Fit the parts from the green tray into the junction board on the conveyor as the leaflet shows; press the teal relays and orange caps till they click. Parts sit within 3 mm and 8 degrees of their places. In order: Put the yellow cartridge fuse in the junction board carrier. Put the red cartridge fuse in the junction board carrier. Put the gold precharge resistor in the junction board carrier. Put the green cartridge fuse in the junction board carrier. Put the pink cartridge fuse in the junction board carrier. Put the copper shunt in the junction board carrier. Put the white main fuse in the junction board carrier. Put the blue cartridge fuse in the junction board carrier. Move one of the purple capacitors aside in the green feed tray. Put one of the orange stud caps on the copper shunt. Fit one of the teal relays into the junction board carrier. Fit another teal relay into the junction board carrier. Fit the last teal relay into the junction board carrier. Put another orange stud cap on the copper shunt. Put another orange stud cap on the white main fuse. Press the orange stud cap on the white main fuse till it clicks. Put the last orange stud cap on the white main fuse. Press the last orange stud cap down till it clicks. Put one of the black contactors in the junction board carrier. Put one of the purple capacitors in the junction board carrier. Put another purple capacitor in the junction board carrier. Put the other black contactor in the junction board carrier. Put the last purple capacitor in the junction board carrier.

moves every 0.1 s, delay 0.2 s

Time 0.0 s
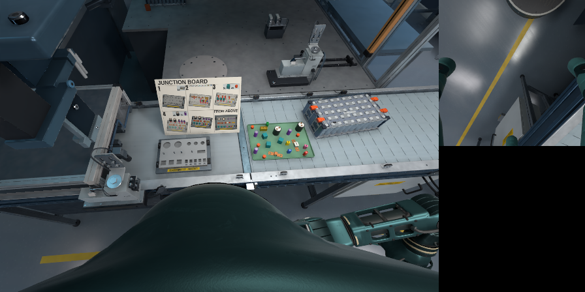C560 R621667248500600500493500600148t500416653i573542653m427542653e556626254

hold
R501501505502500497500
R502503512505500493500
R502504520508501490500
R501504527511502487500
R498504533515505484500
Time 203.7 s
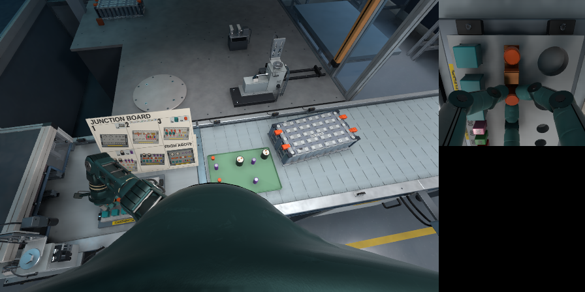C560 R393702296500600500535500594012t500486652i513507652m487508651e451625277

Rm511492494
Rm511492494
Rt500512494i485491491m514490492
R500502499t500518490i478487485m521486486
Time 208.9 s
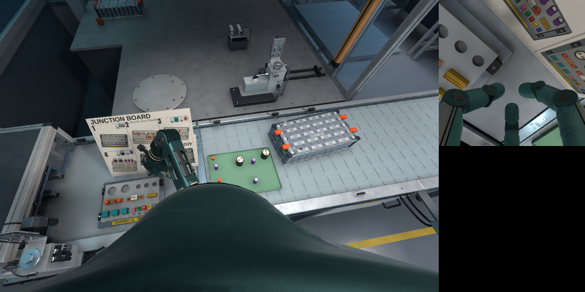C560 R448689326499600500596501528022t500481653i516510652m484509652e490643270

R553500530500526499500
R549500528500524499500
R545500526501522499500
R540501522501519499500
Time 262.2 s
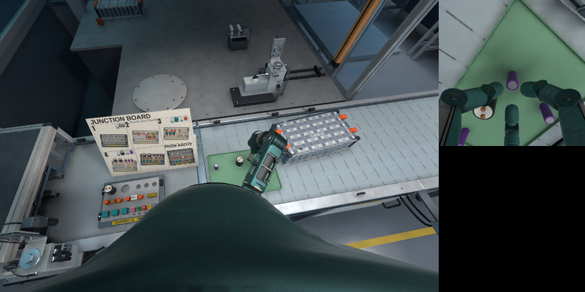C560 R543695345500600500529500404027t500479653i519511652m481511653e516642271

hold
R500508499
R501516498
R501520498
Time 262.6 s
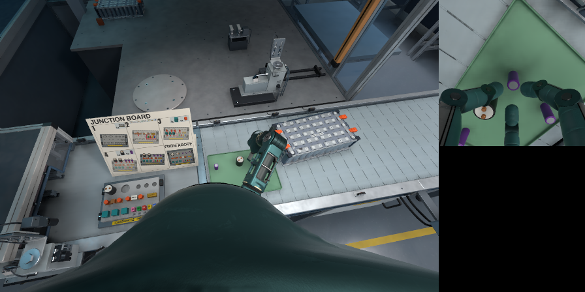C560 R543697345500600500529500404027t500479653i519511652m481511653e516642271

R501520499
R500516500
R500511500
hold
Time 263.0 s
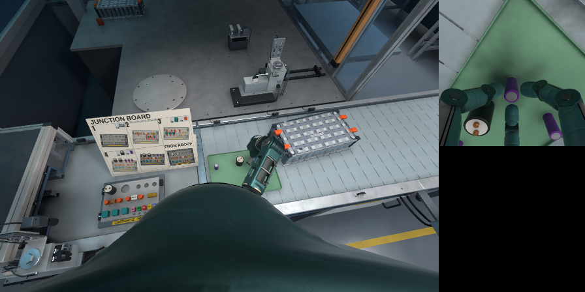C560 R544704344500600500529500404027t500479653i519511652m481511653e516642271

R500501500
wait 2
Rt500506500i496498500m504497500
hold
Rt500506500i496497500m505497500
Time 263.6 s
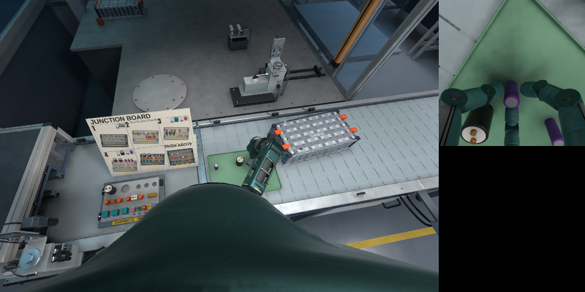C560 R544706344500600500529500404025t500480653i518510653m482511653e516642271

Rt500506500i495497500m505497500
Rt500502499i499499499m501499499
Rt500504497i495497497m505497497
Rt500507496i491495495m509495495
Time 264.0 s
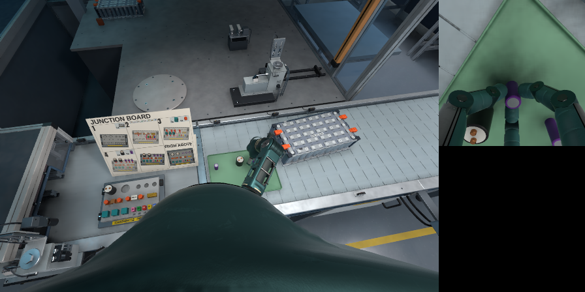C560 R544705344500600500529500404017t500485654i515509653m485509653e516642271

hold
R500495500
R500487500
R497478499500499500500
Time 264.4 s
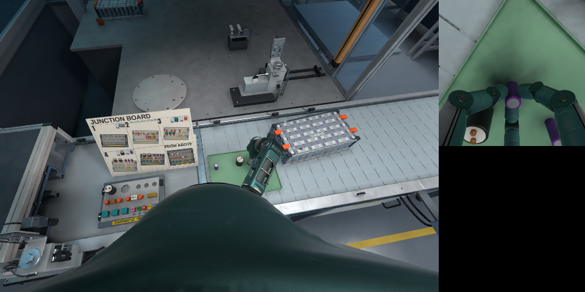C560 R544705344500600500529500404015t500486652i514508652m486508652e516642271

R492471498500498500500
R482472495500495500500
R467480491500491500500
R453489488499488500500
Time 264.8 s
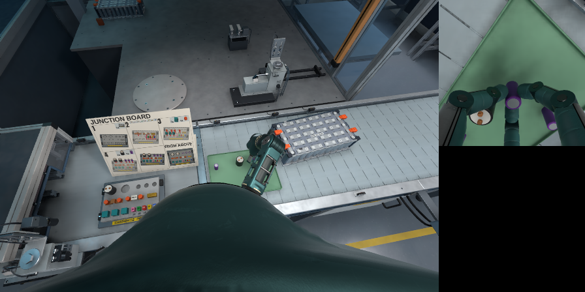C560 R541695344500600501532500405015t500486652i514508652m486508652e514643269

R444496486499486500500
R440499485500485500500
R439500484500484501500
R439501484500484501500
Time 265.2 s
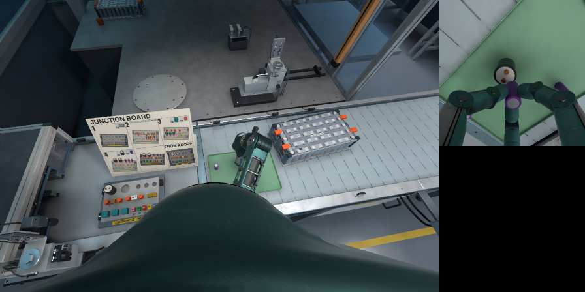C560 R520691338501600500549500413015t500486652i514508652m486508652e505646261

R438501484500484501500
R438500484500485501500
R438500484499485501500
R438501484499484501500
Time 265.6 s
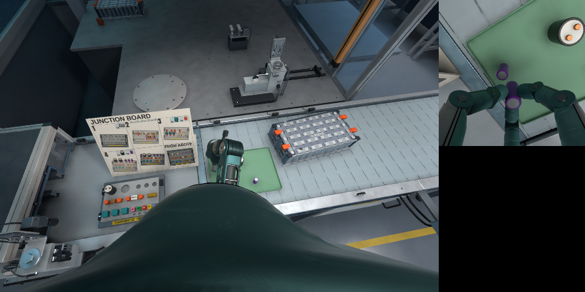C560 R490691331501600501570500429015t500486652i514508652m486508652e500648253

R439500485500484501500
R439500485500484501500
R438500484500484501500
R441500485500485501500
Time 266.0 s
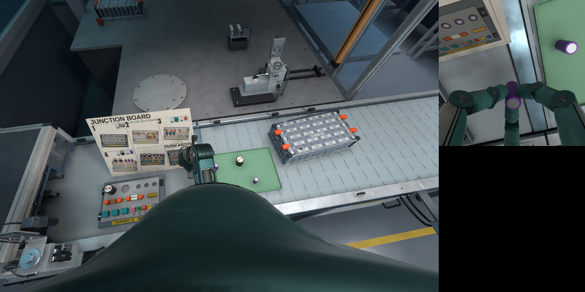C560 R467691325501600500583499445015t500486652i514508652m486508652e497648253

R445500487500487501500
R451501489499488501500
R457501490499489501500
R465504492500491502500
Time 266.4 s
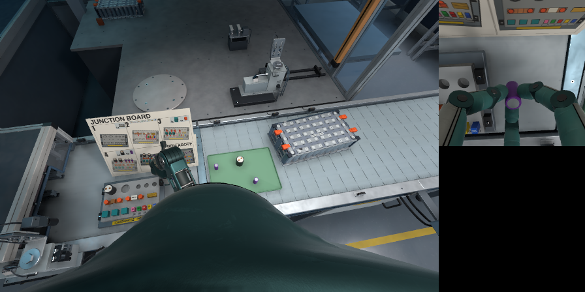C560 R442691318501600501593499464015t500486652i514508652m486508652e491647257

R472509493500493502500
R482512495500495501500
R491513498
R497510500
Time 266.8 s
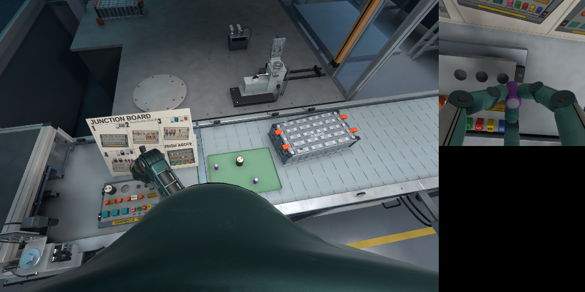C560 R427695314501600500597499477015t500486652i514508652m486508652e486645260

R500505500
hold
hold
hold
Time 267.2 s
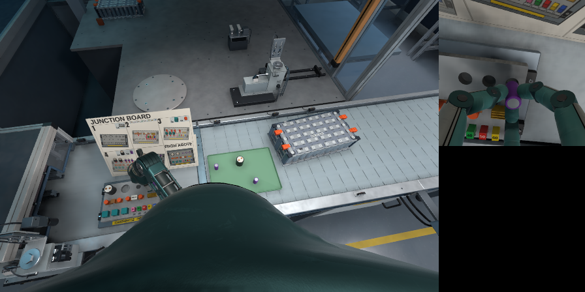C560 R427698314500600500597500478015t500486652i514508652m486508652e486645260

R499500502
R498500503
hold
R500501500
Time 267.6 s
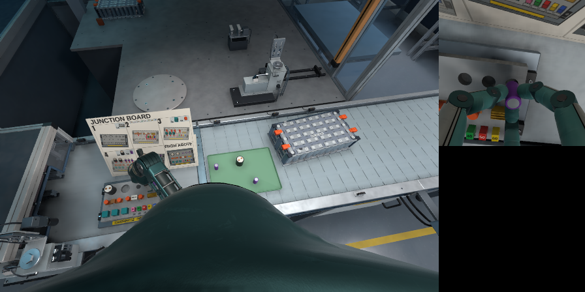C560 R426698315500600500597500477015t500486652i514508652m486508652e486645260

hold
R500502499
R500502499
R500502499
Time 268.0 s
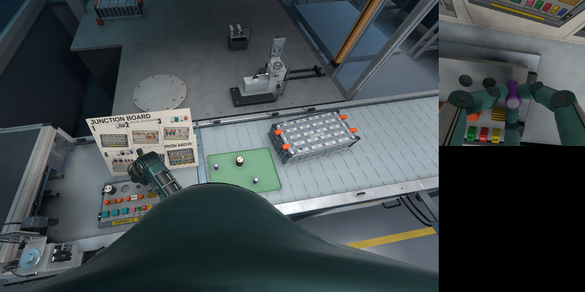C560 R426698315500600500597500477015t500486652i514508652m486508652e486645260

R500502500
R500503500
R500504500
R500505500
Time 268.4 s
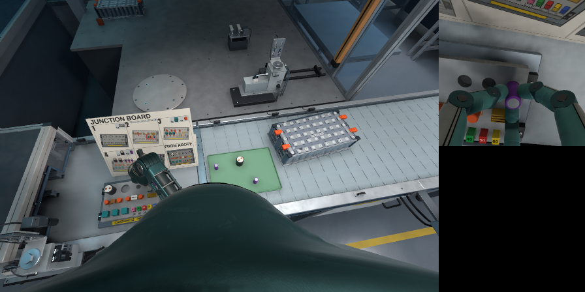C560 R426699315500600500597500477015t500486652i514508652m486508652e486645260

R500505500
R500504500
hold
hold
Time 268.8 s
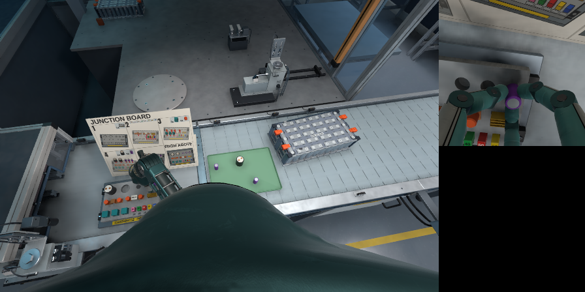C560 R426701315500600500597500477015t500486652i514508652m486508652e486645260

Rt500504498i494497497m507497497
R500501500500499500500t500501499i498499499m502499499
Rt500499500i501500500m499500500
R501500500t500499500i501501500m499501500
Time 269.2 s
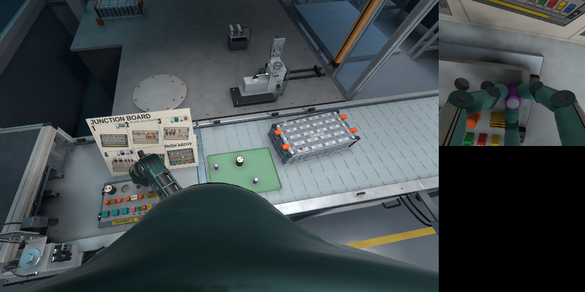C560 R426701315500600500598500478016t500485652i515509652m485509652e486645260

Rt500498500i502501500m498501500
R500498500t500498500i502501500m498501500
R500492500500501500500t500494500i504502500m496502500
R502485501i503502500m497502500
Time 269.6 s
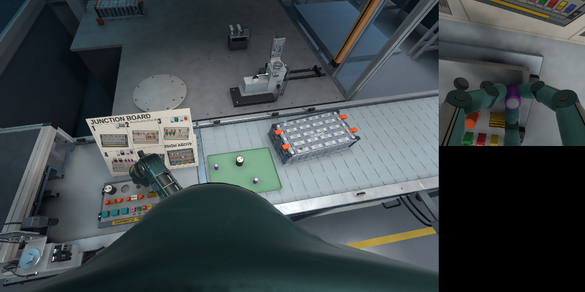C560 R426701315500600500598500478020t500483653i517510652m483510653e486645260

R509481503500503500500i502501500m498501500
R517480506500505500500
R528486509500507500500
R538492512500510500500
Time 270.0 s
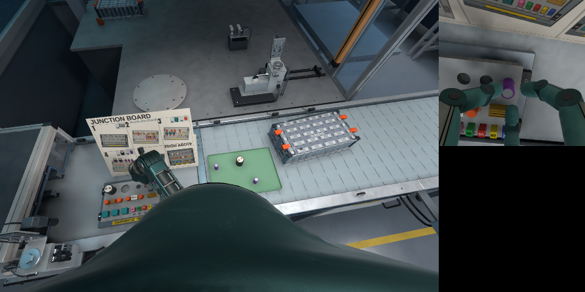C560 R430694316500600500597500474028t500478653i519511652m481511653e487646260

R547497514500512499500
R552499516500513499500
R554501517500514500500
R555500518500515500500
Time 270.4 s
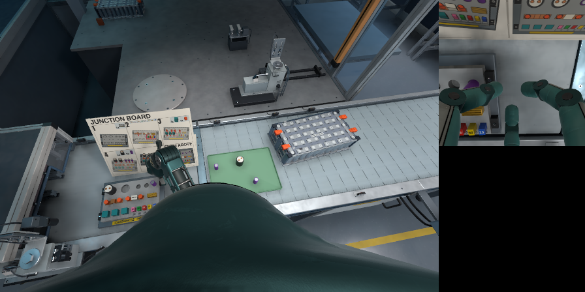C560 R449691322500600500591500458028t500478653i519511652m481511653e494647256

R554500518500514499500
R552500517500514499500
R548501515500513499500
R544500514500511499500
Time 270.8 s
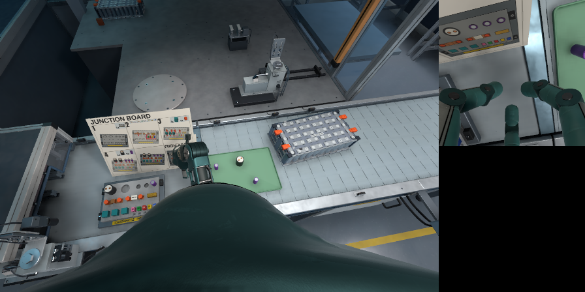C560 R475691330499600500578501437028t500478653i519511652m481511653e498647255

R538500513500510499500
R534501511500509499500
R528503509500507499500
R522505507500506499500
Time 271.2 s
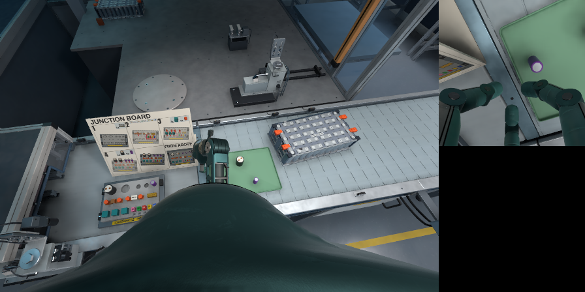C560 R490692335499600500569500428028t500478653i519511652m481511653e500647257

R515507505500504499500
R509508503500502499500
R504505502
R501502501501501500500
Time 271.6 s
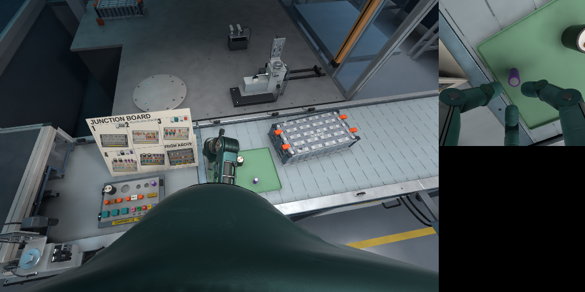C560 R497695337500600499564500423028t500478653i519511652m481511653e501647259

R500500500
R500500499500500500500
hold
R500501500
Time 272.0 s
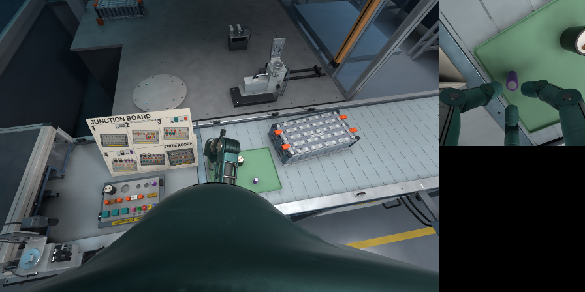C560 R497695337500600500564500423028t500478653i519511652m481511653e501647258

R500508500
R500515500
R500519500
R500519500
R499515499
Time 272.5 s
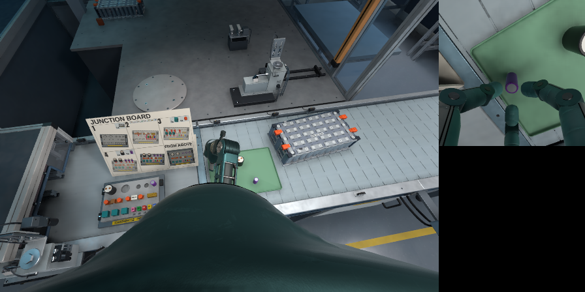C560 R497699337500600500564500423028t500478653i519511652m481511653e501647258

R500511499
R500506500
hold
hold
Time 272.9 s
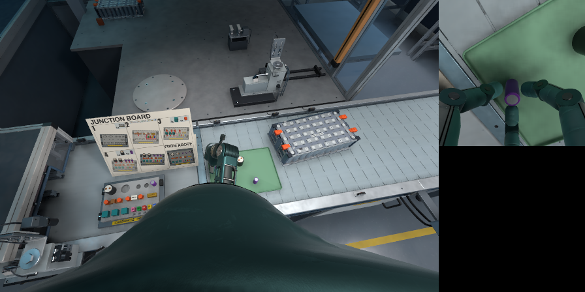C560 R497706337500600500564500423028t500478653i519511652m481511653e501647258

hold
Rt500505500i496498500m505497500
hold
Rt500505500i496498500
Rt500505500i496498500m505497500
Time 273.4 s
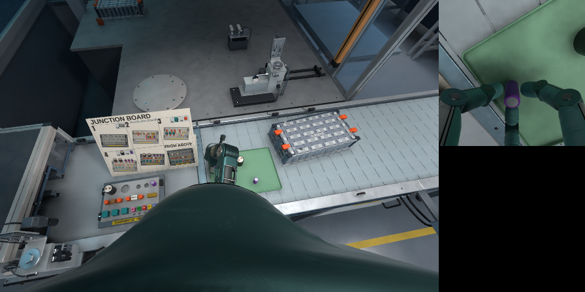C560 R497706337500600500564500423022t500481653i517510652m484509653e501647258

Rt500505500i496498500m505497500
Rt500502499i498499499m502499499
Rt500504497i494497497m506497496
Rt500507496i491495495m509495494
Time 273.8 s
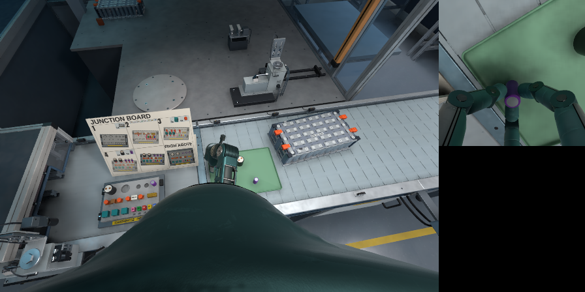C560 R497705337500600500564500423017t500484653i515509653m486508653e501647258

R500496500
R500487500
R500478500
R499471499
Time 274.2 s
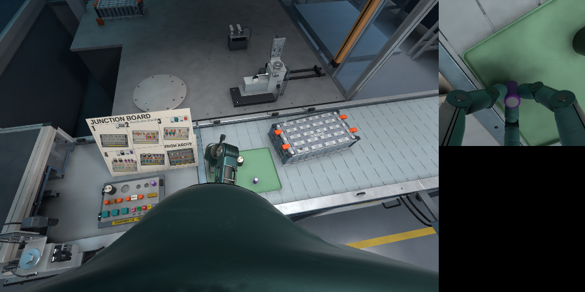C560 R497703337500600500564500423015t500484652i514508652m487508652e501647258

R490468497500497500500
R477469494499493500500
R463478489499489500500
R450490485500486500500
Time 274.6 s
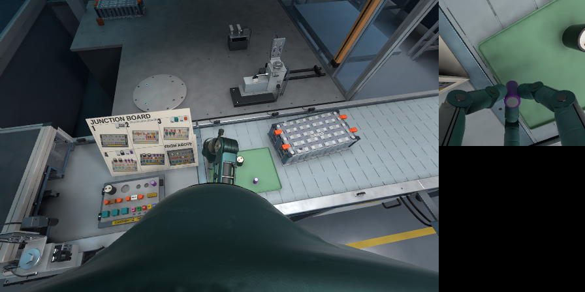C560 R490689335500600500569500428015t500484652i514508652m487508652e500647258

R443498483500485500500
R441500482500484500500
R440500482499483501500
R440500483499483501500
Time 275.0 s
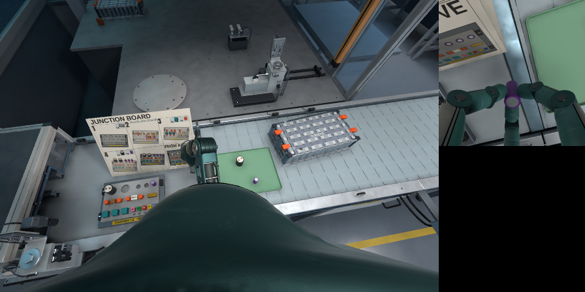C560 R469688329501600500582499443015t500484652i514508652m487508652e497647256

R441500483500483501500
R442500483500484501500
R444500484500485501500
R447500484500485501500
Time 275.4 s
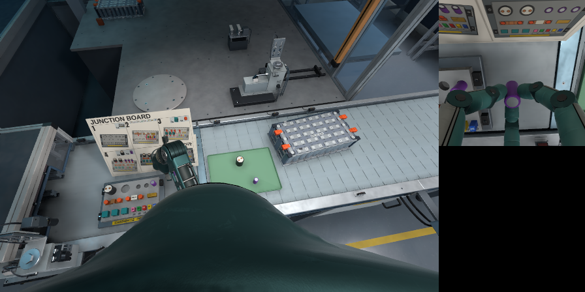C560 R441688320501600500595499468015t500484652i514508652m487508652e491646259

R454502486499487501500
R461506489499489501500
R470511492500492501500
R480517494500494501500
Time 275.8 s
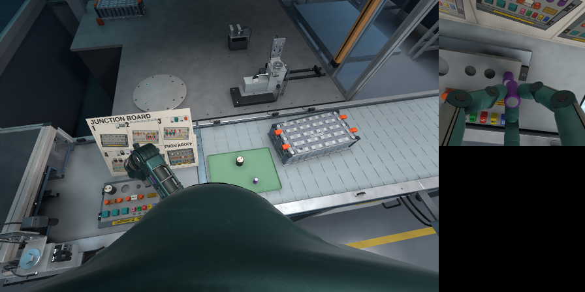C560 R424689315501600500599499484015t500484652i514508652m487508652e483644263

R490519497
R496516499500499501500
R499510500
R500505500
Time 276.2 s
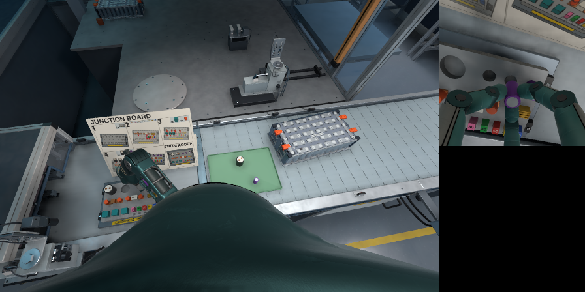C560 R418696313501600500599499490015t500484652i514508652m487508652e480643264

hold
Rm507496496
hold
R500500500
R500501500501500501500
R499502500
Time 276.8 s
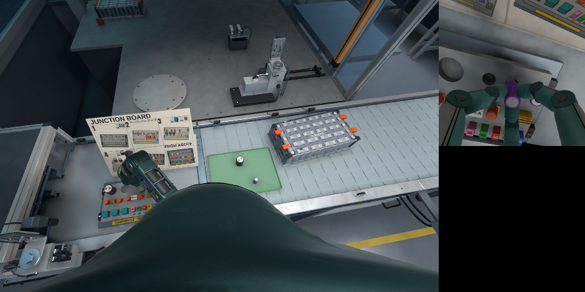C560 R418697313500600500600500490015t500484652i514508652m486508652e480643264

R500502500
R500502500
R500502499
R500502499
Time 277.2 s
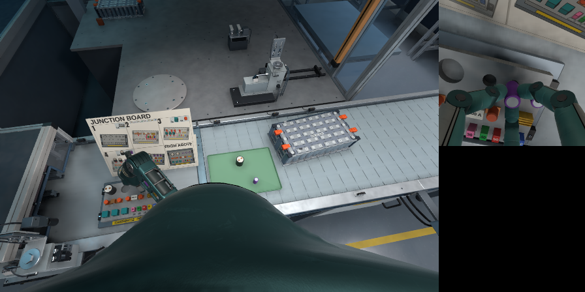C560 R417698313500600501600500490015t500484652i514508652m486508652e481644263

R501503500
R500504500
R500505500
R500505500
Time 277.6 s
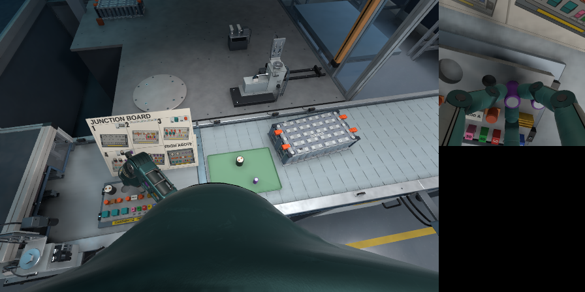C560 R417700313500600501600500490015t500484652i514508652m486508652e481644263

R500504500
R500502500
R500501500
hold
